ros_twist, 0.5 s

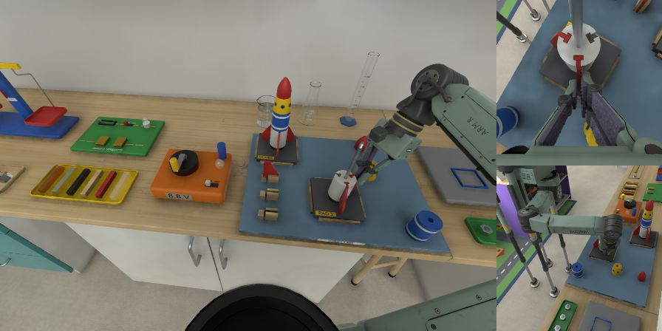R 644 -214 84, -24 34 -91, 85 53 -2, 4. Base. Camera 234 11 538, 67 10 -74, 14 -99 0

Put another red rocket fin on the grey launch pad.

twist: {linear: {x: 0.000, y: 0.000, z: -0.001}, angular: {x: -0.01, y: 0.00, z: 0.00}}
gripper: {position: 0.022}
cmd_vel: {linear: {x: 0.000, y: 0.000}, angular: {z: 0.000}}
